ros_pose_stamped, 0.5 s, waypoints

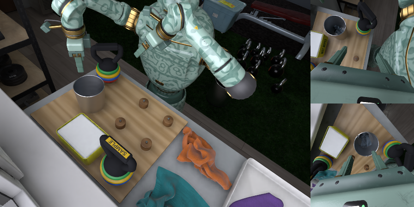R 569 -169 288, 0 0 -100, -71 -70 0, 56. L 386 -3 335, -7 -52 -85, -99 12 0, 87. Base. Camera 941 296 782, -59 -22 -77, -51 85 15
right_pose: {position: {x: 0.5689, y: -0.1692, z: 0.2876}, orientation: {x: 0.922, y: -0.388, z: 0.000, w: 0.002}}
right_gripper: {position: 0.0558}
left_pose: {position: {x: 0.3862, y: -0.0031, z: 0.3352}, orientation: {x: 0.638, y: -0.720, z: 0.180, w: 0.207}}
left_gripper: {position: 0.0872}
base: {forward: 0.0000, left: 0.0000, turn_left: 0.000}

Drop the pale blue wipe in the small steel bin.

right_pose: {position: {x: 0.5733, y: -0.1689, z: 0.2936}, orientation: {x: 0.923, y: -0.384, z: -0.002, w: 0.001}}
left_pose: {position: {x: 0.3856, y: -0.0034, z: 0.3351}, orientation: {x: 0.637, y: -0.720, z: 0.180, w: 0.207}}
base: {forward: 0.0001, left: 0.0000, turn_left: 0.000}
